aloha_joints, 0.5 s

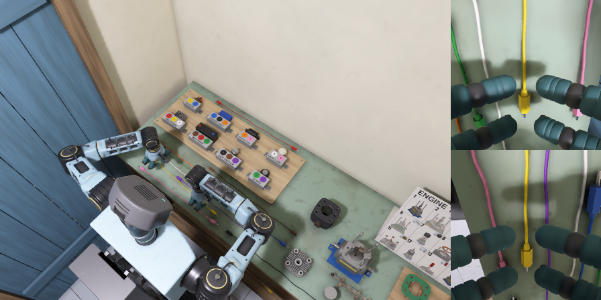R joints 68 3 -88 95 68 -97 96, 344 70 47, 0 -7 -100, 100 -7 0, 12, tips 19 -14 109, 19 14 109, -19 14 109, -19 -14 109. L joints -6 75 -7 123 66 -90 29, 362 373 48, 1 8 -100, -100 7 0, 13, tips 19 14 109, 19 -14 109, -19 -14 109, -19 14 109. Torso joints 699. Base. Camera -23 -397 1408, 39 35 -85, 63 -78 -3
[-0.100, 1.304, -0.120, 2.147, 1.159, -1.571, 0.514, 0.11, 0.019, 0.014, 0.109, 0.019, -0.014, 0.109, -0.019, -0.014, 0.109, -0.019, 0.014, 0.109, 1.186, 0.046, -1.542, 1.662, 1.193, -1.686, 1.674, 0.11, 0.019, -0.014, 0.109, 0.019, 0.014, 0.109, -0.019, 0.014, 0.109, -0.019, -0.014, 0.109, 0.699, 0.000, 0.000, 0.000]

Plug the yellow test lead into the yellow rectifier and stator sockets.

[-0.081, 1.289, -0.140, 2.148, 1.148, -1.574, 0.516, 0.11, 0.019, 0.014, 0.109, 0.019, -0.014, 0.109, -0.019, -0.014, 0.109, -0.019, 0.015, 0.109, 1.182, 0.046, -1.543, 1.658, 1.188, -1.678, 1.675, 0.11, 0.019, -0.015, 0.109, 0.019, 0.015, 0.109, -0.019, 0.015, 0.109, -0.019, -0.015, 0.109, 0.699, 0.000, 0.000, 0.000]
